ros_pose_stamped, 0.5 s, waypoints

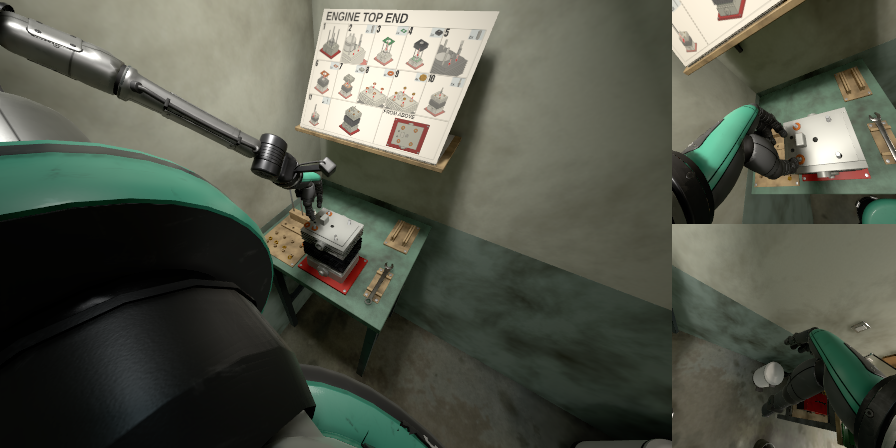R 378 -440 493, 0 0 -100, 100 0 0, 96, tips 15 -12 123, 21 106 124, 4 106 125, -13 107 122, -28 104 102. L 353 402 244, 2 -13 -99, -89 -46 4, 24, tips 15 -18 125, 15 -71 126, 6 -43 74, -10 -41 66, -22 -39 60. Base. Head 43 45. Camera 64 55 641, 51 48 -71, 68 -73 -1
right_pose: {position: {x: 0.3779, y: -0.4398, z: 0.4930}, orientation: {x: -0.707, y: -0.707, z: 0.000, w: 0.000}}
right_gripper: {position: 0.0960}
right_thumb: {thumb_x: 0.0149, thumb_y: -0.0120, thumb_z: 0.1231}
right_index: {index_x: 0.0211, index_y: 0.1056, index_z: 0.1242}
right_middle: {middle_x: 0.0039, middle_y: 0.1063, middle_z: 0.1253}
right_ring: {ring_x: -0.0126, ring_y: 0.1067, ring_z: 0.1216}
right_little: {little_x: -0.0282, little_y: 0.1044, little_z: 0.1022}
left_pose: {position: {x: 0.3529, y: 0.4021, z: 0.2442}, orientation: {x: 0.853, y: -0.517, z: 0.043, w: 0.052}}
left_gripper: {position: 0.0237}
left_thumb: {thumb_x: 0.0154, thumb_y: -0.0184, thumb_z: 0.1248}
left_index: {index_x: 0.0154, index_y: -0.0709, index_z: 0.1256}
left_middle: {middle_x: 0.0058, middle_y: -0.0432, middle_z: 0.0745}
left_ring: {ring_x: -0.0099, ring_y: -0.0407, ring_z: 0.0659}
left_little: {little_x: -0.0218, little_y: -0.0387, little_z: 0.0597}
base: {forward: 0.0000, left: 0.0000, turn_left: 0.000}
head: {pan: 0.751, tilt: 0.784}

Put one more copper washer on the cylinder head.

right_pose: {position: {x: 0.3780, y: -0.4398, z: 0.4929}, orientation: {x: -0.707, y: -0.707, z: 0.000, w: 0.000}}
left_pose: {position: {x: 0.3470, y: 0.4103, z: 0.2431}, orientation: {x: 0.931, y: -0.365, z: 0.021, w: 0.021}}
left_gripper: {position: 0.0071}
left_thumb: {thumb_x: 0.0154, thumb_y: -0.0306, thumb_z: 0.1247}
left_index: {index_x: 0.0156, index_y: -0.0628, index_z: 0.1254}
left_middle: {middle_x: 0.0068, middle_y: -0.0432, middle_z: 0.0745}
left_ring: {ring_x: -0.0099, ring_y: -0.0397, ring_z: 0.0659}
left_little: {little_x: -0.0206, little_y: -0.0388, little_z: 0.0597}
base: {forward: 0.0001, left: 0.0000, turn_left: 0.000}
